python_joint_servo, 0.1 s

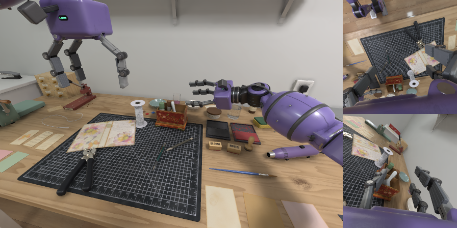R joints 104 51 -52 64 -42 44 -95, 831 50 184, 29 93 -22, 88 -17 45, 74. L joints 162 91 -94 102 118 -108 46, 533 266 318, 0 0 -100, 0 100 0, 128. Torso joints 247. Camera 240 19 435, 84 18 -51, 21 -98 0
right.servo_j([1.819, 0.890, -0.903, 1.114, -0.725, 0.764, -1.652])
right.gripper.move(0.074)
left.servo_j([2.831, 1.594, -1.638, 1.780, 2.062, -1.885, 0.811])
left.gripper.move(0.128)
torso.move(0.247)

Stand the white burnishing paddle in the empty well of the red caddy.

right.servo_j([1.823, 0.940, -0.914, 1.146, -0.690, 0.777, -1.653])
right.gripper.move(0.108)
left.servo_j([2.831, 1.593, -1.638, 1.780, 2.061, -1.885, 0.811])
